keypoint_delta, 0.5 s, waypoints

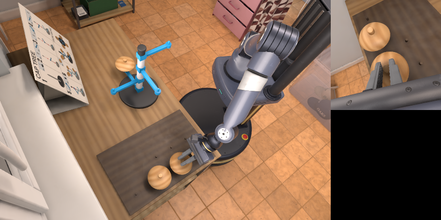R 194 921 288, -57 78 -26, -41 0 91, 16. Base. Camera 1005, 12 87 48, 99 -13 0

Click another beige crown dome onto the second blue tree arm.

R481463516491501516501501503 B500500500
